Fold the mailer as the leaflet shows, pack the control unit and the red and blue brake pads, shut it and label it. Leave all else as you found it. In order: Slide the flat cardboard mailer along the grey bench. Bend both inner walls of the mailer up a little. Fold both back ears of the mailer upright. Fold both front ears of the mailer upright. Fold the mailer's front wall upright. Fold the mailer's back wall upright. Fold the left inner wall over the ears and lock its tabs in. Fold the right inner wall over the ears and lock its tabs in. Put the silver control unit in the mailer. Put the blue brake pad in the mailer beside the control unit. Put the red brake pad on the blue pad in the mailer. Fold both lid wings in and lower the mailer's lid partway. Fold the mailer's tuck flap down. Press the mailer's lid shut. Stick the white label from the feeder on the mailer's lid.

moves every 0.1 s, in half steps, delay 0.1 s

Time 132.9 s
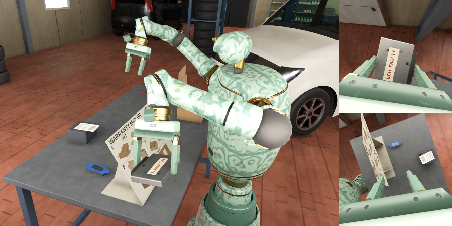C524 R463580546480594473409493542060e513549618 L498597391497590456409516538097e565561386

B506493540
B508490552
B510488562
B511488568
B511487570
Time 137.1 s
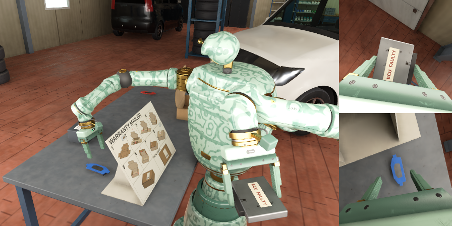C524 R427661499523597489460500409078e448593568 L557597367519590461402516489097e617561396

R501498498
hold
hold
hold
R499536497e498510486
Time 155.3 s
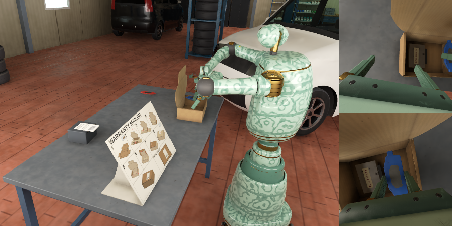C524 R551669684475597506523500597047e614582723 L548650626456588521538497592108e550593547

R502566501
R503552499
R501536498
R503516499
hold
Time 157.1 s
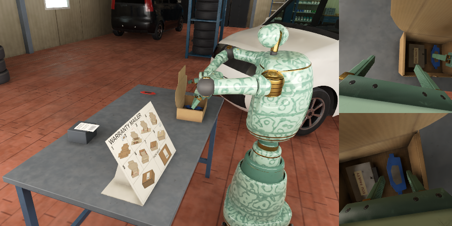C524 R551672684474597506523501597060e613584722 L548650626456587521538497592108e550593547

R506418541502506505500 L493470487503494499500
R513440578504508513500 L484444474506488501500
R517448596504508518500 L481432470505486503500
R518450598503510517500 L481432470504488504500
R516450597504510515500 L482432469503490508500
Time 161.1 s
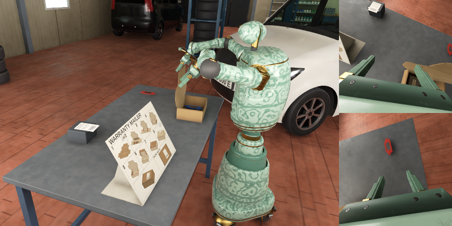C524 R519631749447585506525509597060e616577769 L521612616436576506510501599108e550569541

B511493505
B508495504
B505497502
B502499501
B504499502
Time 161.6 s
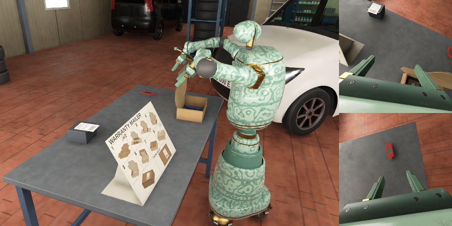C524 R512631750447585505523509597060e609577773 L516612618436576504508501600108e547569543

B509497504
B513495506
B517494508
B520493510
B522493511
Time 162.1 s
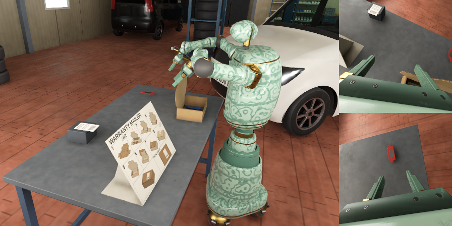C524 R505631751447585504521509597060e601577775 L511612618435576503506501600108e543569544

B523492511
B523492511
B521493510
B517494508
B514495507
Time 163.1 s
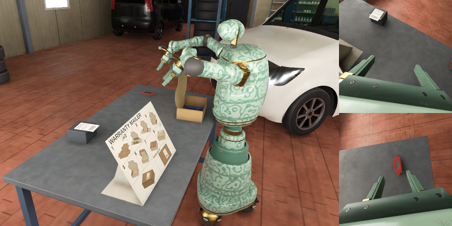C524 R483631750447585501515509598060e578577780 L497612618435576500501501600108e533569546

hold
R478528500503500495518
R457556501504502491500
R447566498504502487500
R450566497504502484500
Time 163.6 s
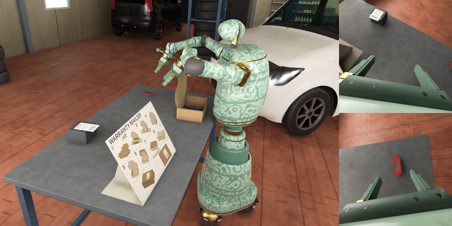C524 R478637750450587502516507598078e571577777 L497612618435576500501501600108e533569546

R453566496503502481500
R454564497503502481500
R459558497501500480500
R466550496501500480500
R477536497501502485500
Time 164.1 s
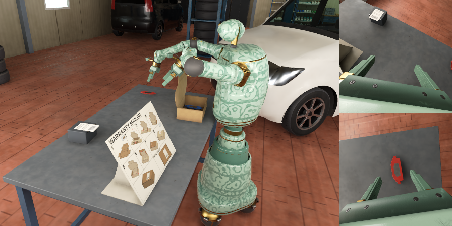C524 R465655750467594504518502598078e551582764 L497612618435576500501501600108e533569546

R486520497500500491500
R494508499
R498502499
hold
hold
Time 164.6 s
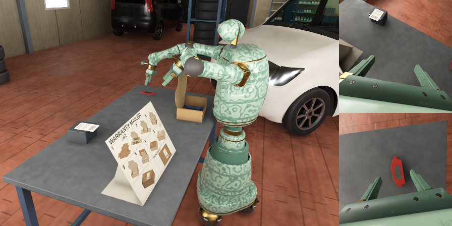C524 R461661749475597504518500598078e544587757 L497612619435576500501501600108e533569546

R505536503502504501500
R509570504502506501500e493528492
R508576502500506500500
R506564501500504500500
R504554500
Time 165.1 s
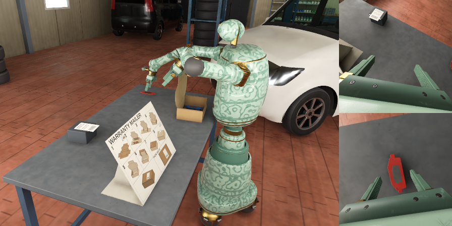C524 R462675750475597506522500597078e542592755 L497612618435576500501501600108e533569546

R503544499
R502526501
hold
hold
hold
hold
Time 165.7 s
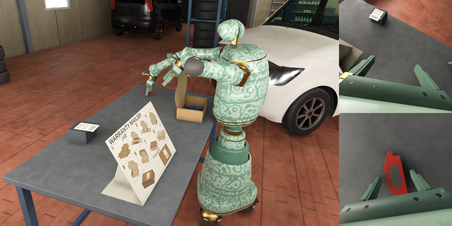C524 R463683750475597506523500597078e541598753 L497612618435576500501501600108e533569546

hold
R500500500500500500460
R500500500500500500460
R501498498500500500460
R503498499500500500460
R502498501500500500490
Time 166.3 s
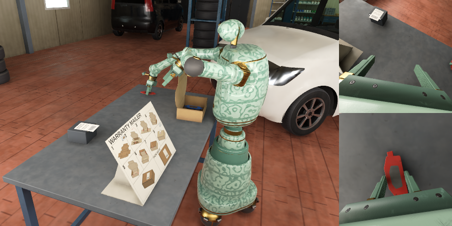C524 R462683750475597506523500597047e541598753 L497612618435576500501501600108e533569546

R500498500500500500490
R500498500500500500490
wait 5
R503494499
R501488498
R500476500
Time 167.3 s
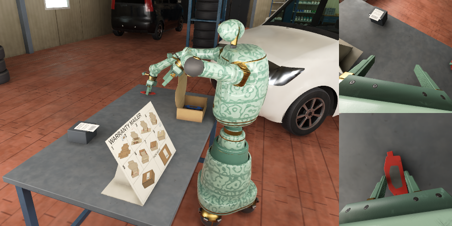C524 R463683750475597506523500597047e541598753 L497612618435576500501501600108e533569546

R500462500
R502444501
R503430499e508456515
R513426496496502500500e517452524 L501496494501500498500
R531426491488502501500e533454541 L501490485500500496500
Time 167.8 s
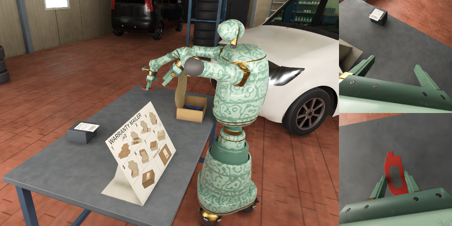C524 R462671750475597506523500597047e543591756 L497612619435576500501501600108e533569546

R544426488486502502500e547452548 L501486480499500493500
R547424490488504501500 L499484479499502493500
R548424493492504498500 L498484477501502494500
R549426496498504495500 L499486475502500492500
R547424499505504494500 L498486477499500493500
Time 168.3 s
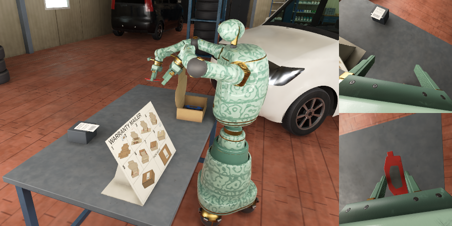C524 R473651748474596498525509596047e555578767 L496609613440580500502501600108e536569541

R546424503511506492500 L497486479499500493500
R536442504510504494500 L499488484501500494500
R517472502506502496500 L502494492
hold
R502498501
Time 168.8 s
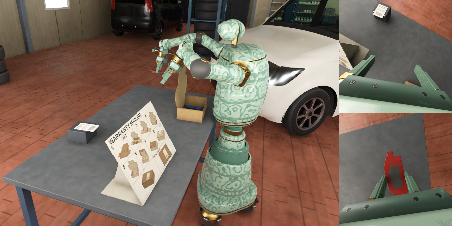C524 R483635748478597506529501596047e562570771 L496606609445583501502501600108e539568538

hold
hold
hold
R501498498 L499500497
R501496498
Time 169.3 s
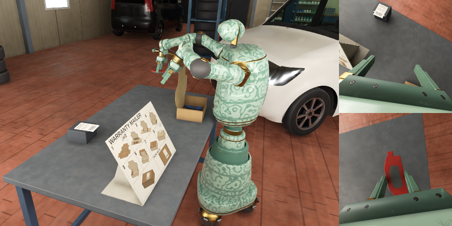C524 R483635748479598506529501596047e562570770 L496606609445583501502501600108e539568538

hold
hold
hold
hold
B493501497
B482502493
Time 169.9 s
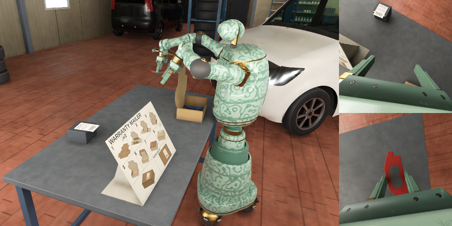C524 R483635748479598506529501596047e562570770 L495606608445583501502501600108e540569537

B470504488
L510494498499500502500 B458506484
B449507481
B444508478
B440509476
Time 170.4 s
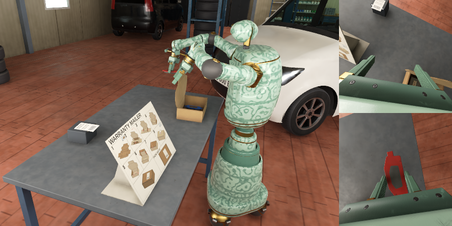C524 R511635751479598507535501594047e587570769 L515606611445583503508501600108e553568538

B439509476
B442509478
B447508480
B455506482
B465505486
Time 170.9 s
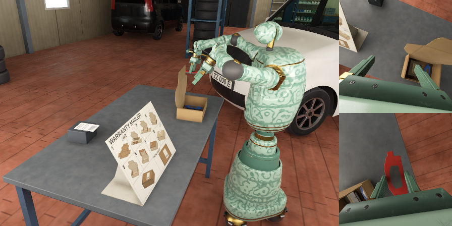C524 R551635752480597509543501590047e629570764 L544606612445583508517501599108e575568536

B477503491
B490501496
hold
hold
hold
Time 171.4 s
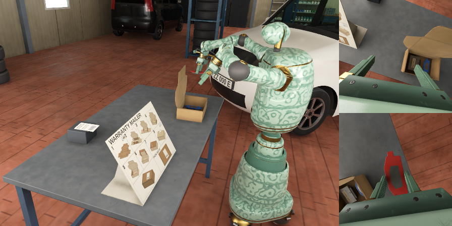C524 R561635753480598509545501589047e643570761 L550606613445583509519501598108e582568536

hold
hold
hold
R511512456502498501500
R522524411504494500500
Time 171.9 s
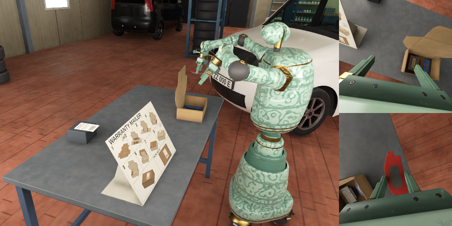C524 R562635752480598509545501589047e643570761 L550606613445583509519501598108e582568536

R526526394506494501500
R523526395504494500500
R518528397502492501500
R514526395502492501500
R504520393500490500500e444484456
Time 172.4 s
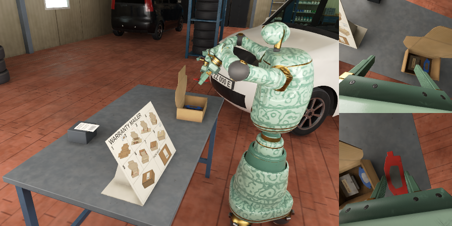C524 R567644723478597513539497592047e636568757 L550606613445583509519501598108e582568536

R492516391499488502500
R483516391496488503500
R479514394495486502500
R478508406496488503500
R482506420496490503500
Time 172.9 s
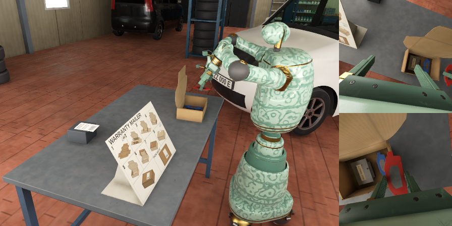C524 R564649694476597509528498596047e619567743 L550606613445583509519501598108e582568536

R487504442497492501500
R491500464499494502500
R496498485
R500498496
hold
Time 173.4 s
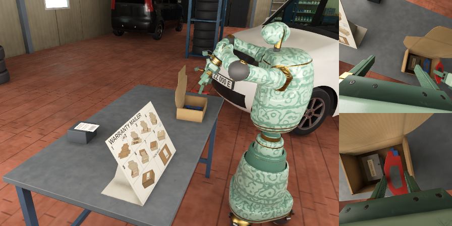C524 R561650682475597506524500597047e612568734 L550606613445583509519501598108e582568536

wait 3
R502496501
hold
R502498501
R502498501
hold
hold
R470522507
R443552512
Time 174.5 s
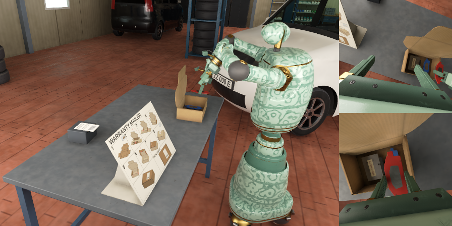C524 R560651682475597506523500597047e612568734 L550606613445583510519501598108e582568536

R453572508
R478578504499500502500
R495572502
R502562501
R503550499
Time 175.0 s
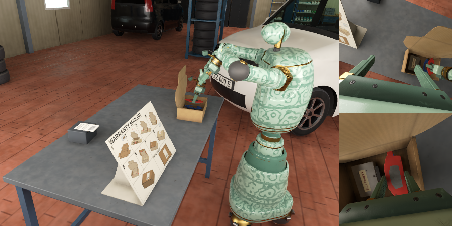C524 R551671684475597506524500597047e607583730 L550606613445583509519501598108e582568536

R501536498
R503516499
hold
R502498501
hold
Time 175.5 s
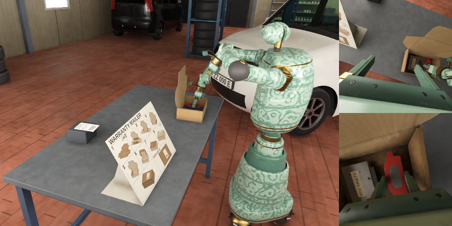C524 R552678684475597506524500597047e606589729 L550606613445583510519501598108e582568536

R500498500500500500513
R501498498
hold
hold
hold
hold
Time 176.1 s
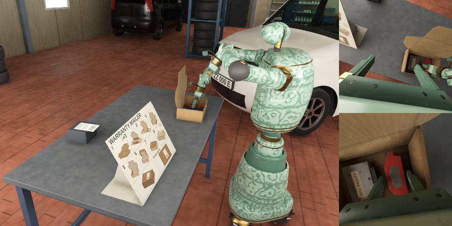C524 R551678684475597506524500597060e606589729 L550606613445583509519501598108e582568536

R502492501
R502452501e504464506
R500410500e507438508
R500392500e514430512
R501398498
R501438498
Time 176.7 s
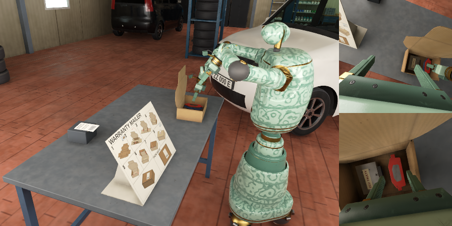C524 R551662684474596506523500597060e608578731 L550606613445583510519501598108e582568536

R500480500
hold
hold
hold
Re503524513
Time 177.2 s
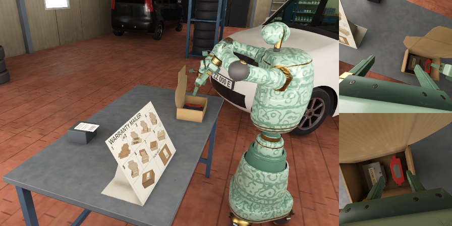C524 R551654684475597506523500597060e609573732 L550606613445583509519501598108e582568536

Re504552522
R502500501e504568522
Re506568519
Re505566512
Re507566508
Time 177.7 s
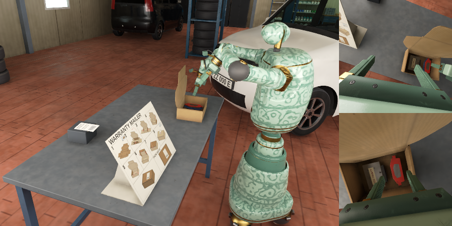C524 R552654684475597506523500597060e610586736 L550606613445583510519501598108e582569536

Re508566502
Re508564497
hold
Re501516498
R501498498500500500500
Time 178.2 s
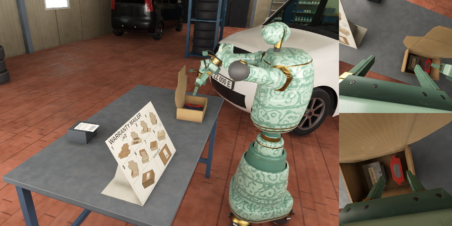C524 R552654684475597506524500597060e612602737 L550606613445583510519501598108e582568536

hold
hold
R504466527498486504504 L488510505500516500460
R509430554496472507500 L477520511500530500460
R512418562496468509500 L473524513500534500460
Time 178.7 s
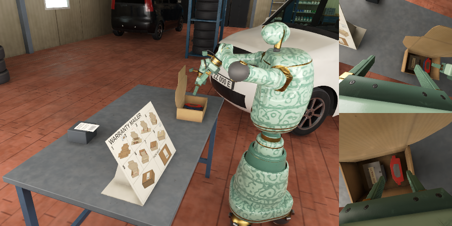C524 R552651686474596504519501598060e613601739 L549607613446583512524501597106e582570535

R510418561496466509500 L475522514502536501489
R510418561496466507500 L474522512502536501500
R510418561496466507500 L474524512502536501500
R510418561496466509500 L474524512502536501500
R511420559496468509500 L476522513502536501500
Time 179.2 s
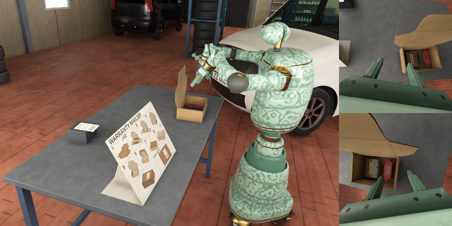C524 R555628703466594491487505599064e627594754 L541614617453583530555501584064e582582531

R510426556498468508500 L474522512502536501500
R505438552496466507500 L474522512502536501500
R496464540496466509500 L476524513502536501500
R489492526496468509500 L476524513502534501500
R482518513496468509500 L477522511502534501500
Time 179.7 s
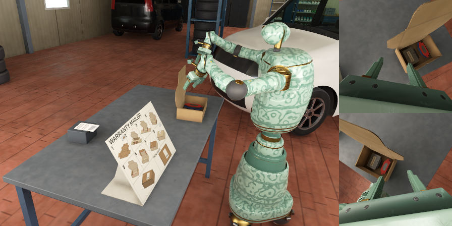C524 R556611718464590475455506589064e636591760 L534621620466583545580500560064e582591531

R476536504497466510500 L475522510502536501500
R473546500497466510500 L475522510502536501500
R472550497497466510500 L477524511500536500500
R475550496496466509500 L477522511500534500500
R477548497496466509500 L476520508502534501500
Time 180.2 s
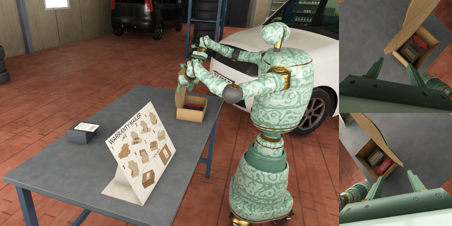C524 R549621719467586461428504570064e633600758 L527627623484582554596500529064e579597537

R479542498498470508500 L477518506502532501500
R480536499498476508500 L480516508502526501500
R487526498497484505500 L486510506499518502500
R494516499498490504500 L490504502499510502500
R497506501 L496500500
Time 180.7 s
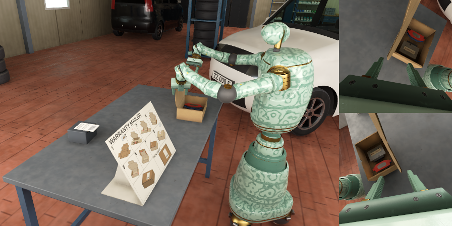C524 R543632719473582450413501549064e628606753 L521632626499582557600500503064e575600546

L500500500500502500500
R501498498
hold
R499502497 L501502503
R495520484502498501500 L500520513499498502500
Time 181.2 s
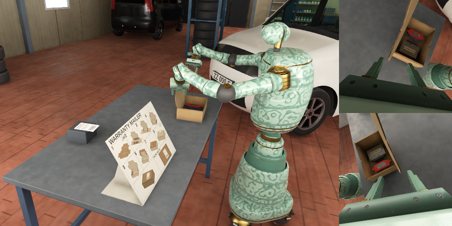C524 R543633719473582449412500547064e627607752 L520633626500582557600500500064e574600548

R489540472 L498540526
R488538474 L500538527
R493526483 L500524518
R497510492 L503512508
hold
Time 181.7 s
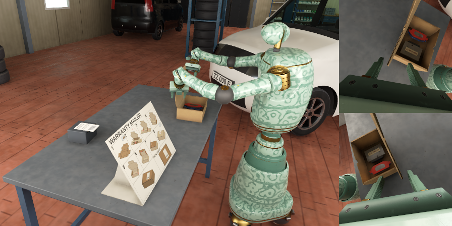C524 R540641714474582449411500546064e625611749 L520640631499582557600500501064e574604552

hold
hold
R503498499500500500460 L501498498500500500460
R503498499500500500460 L501498498500500500460
R502500501500500500460 L500498500500500500460
